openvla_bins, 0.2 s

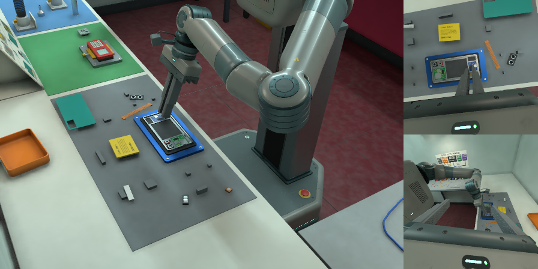R -181 -450 1189, 62 73 -27, -78 55 -30, 128. L -100 -64 1202, -32 83 46, -50 -56 66, 9. Base. Camera 754, 4 -77 -63

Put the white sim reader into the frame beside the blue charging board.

128 128 128 128 128 128 255 127 131 131 128 128 128 12 128 128 128
